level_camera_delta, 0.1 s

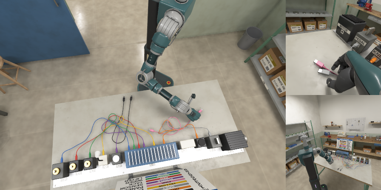R 402 1108 314, 27 91 31, 75 0 -66, 15, tips 15 26 124, 15 68 125, 6 43 74, -10 40 66, -21 39 60. Base. Camera 1142, 1 92 39, 100 -1 0

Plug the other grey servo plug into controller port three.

R502500503499499501499t500501500i500499500m500500499l499500500
